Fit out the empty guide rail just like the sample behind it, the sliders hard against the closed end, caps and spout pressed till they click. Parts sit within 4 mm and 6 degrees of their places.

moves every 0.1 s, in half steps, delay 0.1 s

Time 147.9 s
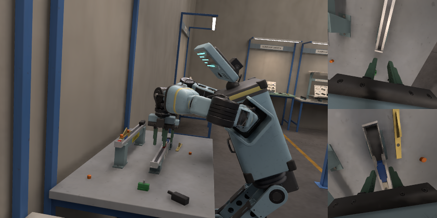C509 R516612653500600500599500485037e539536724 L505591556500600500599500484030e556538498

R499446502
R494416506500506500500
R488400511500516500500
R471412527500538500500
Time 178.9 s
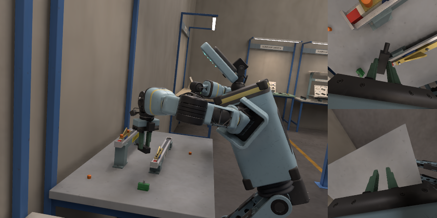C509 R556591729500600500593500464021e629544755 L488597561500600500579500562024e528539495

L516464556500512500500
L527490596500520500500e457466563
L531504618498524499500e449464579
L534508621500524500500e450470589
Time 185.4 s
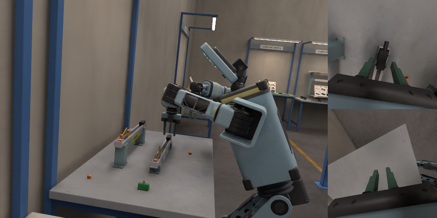C509 R556591729500600500593500464021e629544755 L519607673500600500599500485050e516538596

L582506424e482468450
L589528417e485478457
L590540420
L583536427498502499500
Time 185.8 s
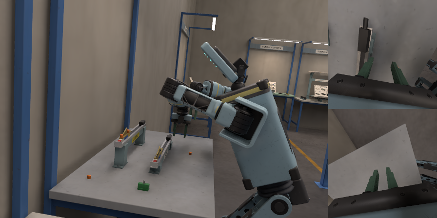C509 R556591729500600500593500464021e629544755 L536607658500600501599500485050e513531587

L561526446
L536516466
L517508485
hold
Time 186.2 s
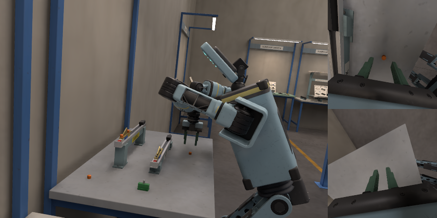C509 R556591729500600500593500464021e629544755 L549613647500600500599500484050e512531584

hold
L500500500500500500500
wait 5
L497498501
hold
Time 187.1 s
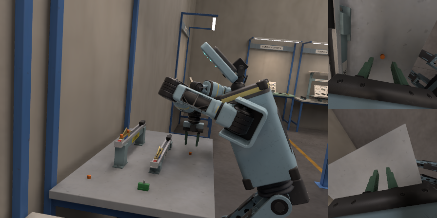C509 R556591729500600500593500464021e629544755 L550613646500600500599500485050e512531584

hold
hold
L500516500
L501532498
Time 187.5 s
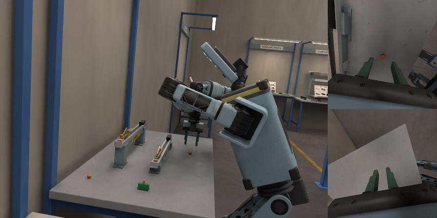C509 R556591729500600500593500464021e629544755 L550613646500600500599500485050e512531584

L501542498e501516513
L500544500
L500540500
L501532498
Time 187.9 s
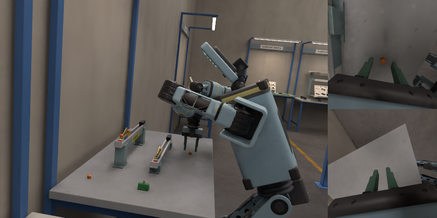C509 R556591729500600500593500464021e629543755 L550622646500600500599500485050e511535586

L500518500
hold
hold
hold
L500500500500500500460
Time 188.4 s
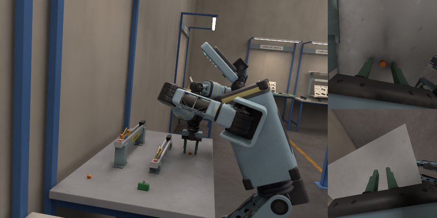C509 R556591729500600500593500464021e629544755 L550625646500600500599500484050e511538587

L500500500500500500460
L500500500500500500460
L500500500500500500470
hold
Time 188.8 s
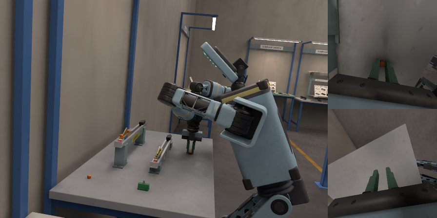C509 R556591729500600500593500464021e629544755 L550625646500600500599500484016e511538587

hold
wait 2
L492480490
L480462475
L456456450
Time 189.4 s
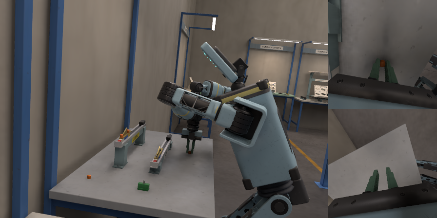C509 R556591729500600500593500464021e629544755 L549622644500600500599500484015e511537586

L434458425e476470397
L423458413e481468381
L421460411e489476376
L422458410e499480376
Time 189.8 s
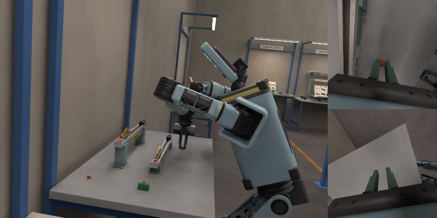C509 R556591729500600500593500464021e629544755 L535613628500600501599500484015e507530565

L422458410
L421458411
L425462414
L433464423e525498409
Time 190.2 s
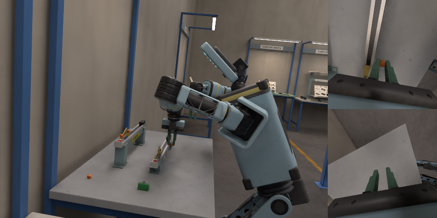C509 R556591729500600500593500464021e629544755 L518604609500600501599500484015e508528538

L445472438e524498430
L460488458e515504458
L474506474
L487512487
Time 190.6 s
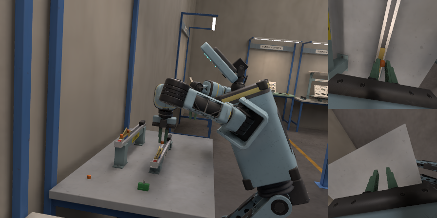C509 R556591729500600500593500464021e629544755 L508600597500600500599500484015e513528522

L496512495
hold
hold
hold
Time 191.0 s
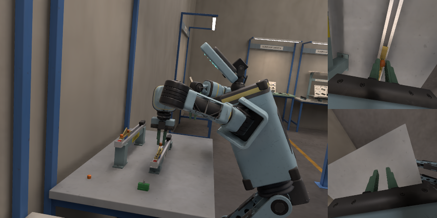C509 R556591729500600500593500464021e629544755 L507602596500600500599500485015e513530520

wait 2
L499510497
L500518493
L502520494
L501518498
L500516500
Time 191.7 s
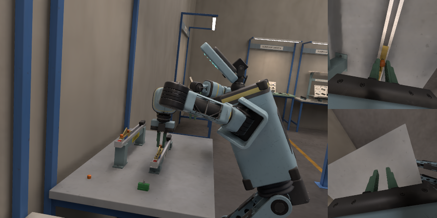C509 R556591729500600500593500464021e629544755 L507605595500600500599500484015e513531520

L499514502
L500508500
hold
L500500500
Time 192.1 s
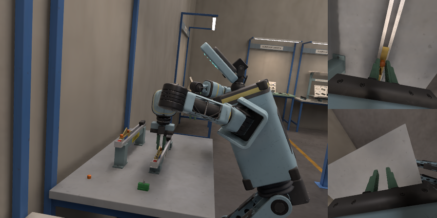C509 R556591729500600500593500464021e629544755 L507608595500600500599500484015e513533520

hold
L500502500
L500508500
L500514500
L500520500
L500524500
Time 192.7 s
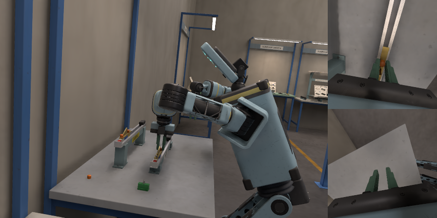C509 R557591729500600500593500464021e629544755 L507608595499600500599501485015e513533520

hold
hold
L501512498
L501504498
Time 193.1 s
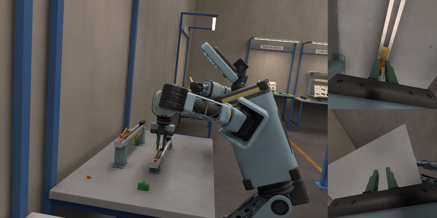C509 R557591729500600500593500464021e629544755 L507608595499600500599501484015e512533520

L499498497e502494501
L501492498e503490499
L500490500
hold
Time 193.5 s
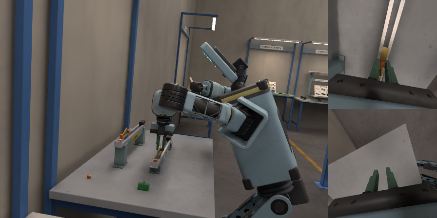C509 R556591729500600500593500464021e629544755 L507608595500600500599500485015e513533520

hold
hold
L500496500500500500517
L500498500
hold
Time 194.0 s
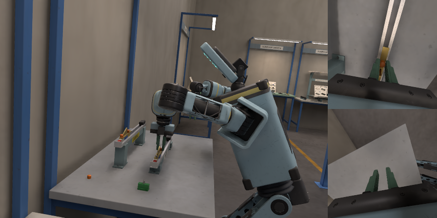C509 R556591729500600500593500464021e629544755 L507608595500600500599500484019e513533520

hold
hold
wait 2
L503502499
hold
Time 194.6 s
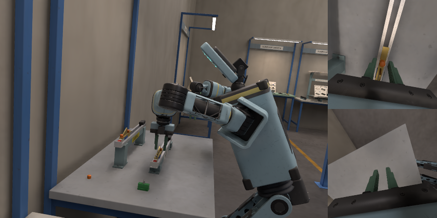C509 R556591729500600500593500464021e629544755 L507608595500600500599500485032e513533520

L500502500
hold
hold
L500476500500500500518
L500448500
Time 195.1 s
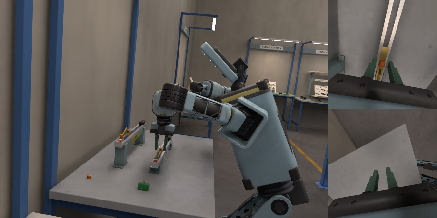C509 R556591729500600500593500464021e629544755 L507608595500600500599500485032e513533520

L496418495e517464492
L487402487e522460484
L462416466
L434446443
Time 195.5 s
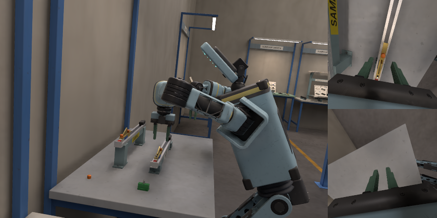C509 R556591729500600500593500464021e629543755 L506592594500600500599500485050e516526517

L415478429
L409498423e517520463
L408508422e514516471
L408506422
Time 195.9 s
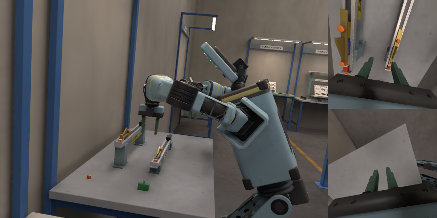C509 R556591729500600500593500464021e629544755 L489585579500600501599500485050e521529508

L406508421
L408510422
L408508422
L408506424e490502512
